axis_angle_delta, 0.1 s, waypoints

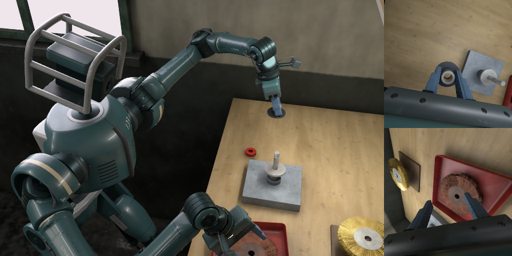R 559 -92 953, 41 41 -81, -52 -62 -58, 70. L 474 376 1042, 29 10 -95, 34 -94 0, 30. Base. Camera 737 -723 1800, -37 71 -60, 89 45 -2

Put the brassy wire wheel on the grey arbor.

right position: 6.7 4.5 2.0; rotation: 0.59 -0.68 -0.44 16.3
left position: 0.0 -0.1 0.0; rotation: 0.11 0.06 -0.99 0.9; gripper: 0.0
base: 0.0 0.0 0.0
